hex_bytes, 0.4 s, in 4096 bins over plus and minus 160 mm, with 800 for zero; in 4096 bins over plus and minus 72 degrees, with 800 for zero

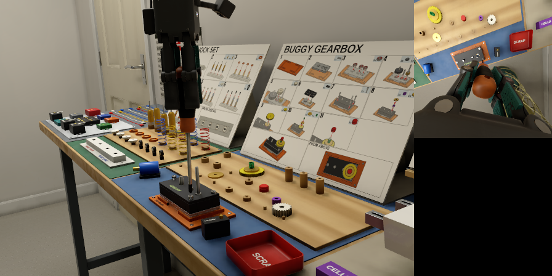R -41 86 640, 0 100 0, -9 0 -100, 30. Camera 291, -1 24 97, 100 6 0

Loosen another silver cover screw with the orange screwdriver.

7F67FF80C803802CF7CFC
